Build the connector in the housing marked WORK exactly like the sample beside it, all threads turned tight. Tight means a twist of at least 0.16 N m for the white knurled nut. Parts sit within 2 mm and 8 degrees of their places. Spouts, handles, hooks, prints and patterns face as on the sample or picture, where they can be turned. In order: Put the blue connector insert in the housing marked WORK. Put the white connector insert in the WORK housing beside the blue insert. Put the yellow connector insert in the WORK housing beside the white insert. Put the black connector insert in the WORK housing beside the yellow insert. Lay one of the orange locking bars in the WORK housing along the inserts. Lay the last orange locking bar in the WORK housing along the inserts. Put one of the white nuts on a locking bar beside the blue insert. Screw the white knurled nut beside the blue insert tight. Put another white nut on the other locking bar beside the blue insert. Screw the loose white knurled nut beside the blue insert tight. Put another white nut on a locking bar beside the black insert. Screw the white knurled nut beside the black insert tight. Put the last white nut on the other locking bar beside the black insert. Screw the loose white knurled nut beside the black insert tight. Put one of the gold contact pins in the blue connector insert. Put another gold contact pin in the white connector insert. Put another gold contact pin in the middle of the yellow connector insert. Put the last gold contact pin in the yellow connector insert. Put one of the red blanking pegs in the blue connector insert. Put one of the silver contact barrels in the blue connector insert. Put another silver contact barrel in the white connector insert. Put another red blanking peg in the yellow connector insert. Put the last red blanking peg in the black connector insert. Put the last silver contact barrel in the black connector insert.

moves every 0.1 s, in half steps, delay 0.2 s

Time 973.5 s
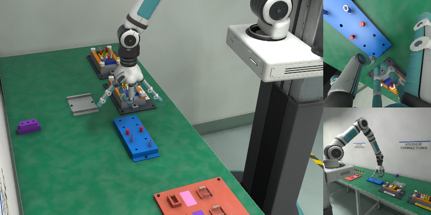C532 R476695566500600501480499598016t500484647i612463630m509513646r491513646l391465633e535549581

R513506399498522501500
R514514416498518501500
R509524440497514500500
R507534460497510500500
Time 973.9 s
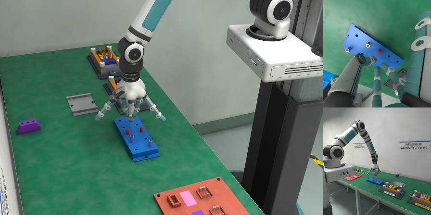C532 R480696541500600501497499600016t500484647i612463629m509513646r490513646l391465633e536551567

R504532479
R504526492
R502514499
R501506502500500500500
